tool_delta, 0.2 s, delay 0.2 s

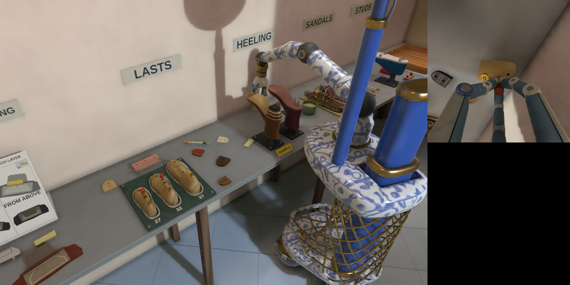R 246 843 1578, 2 100 4, -50 -3 87, 10, tips 0 -12 146, 11 7 146, -13 8 146. Base. Camera 922, -3 59 80, 100 5 0

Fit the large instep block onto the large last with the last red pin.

R500500511500500500506t499521487i471485477m530484476 B500500500
